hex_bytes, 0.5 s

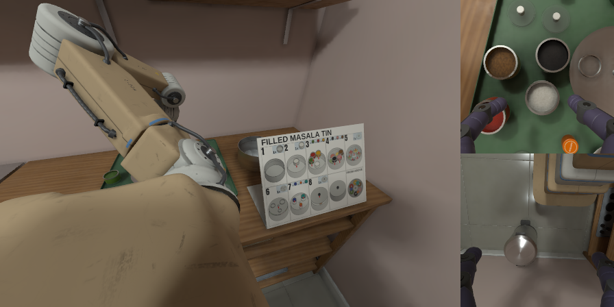R 301 376 -226, 0 100 0, -26 0 96, 126, tips 0 -74 146, 0 74 147. L -260 398 440, -23 96 -15, -54 0 84, 72, tips 0 44 146, 0 -44 146. Base. Head 75 35. Camera 501, 0 58 81, 100 0 0

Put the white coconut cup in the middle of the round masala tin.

8007FC80180080080000080080080080080080074D8559A78008008006E2800800800800800800800800800800800
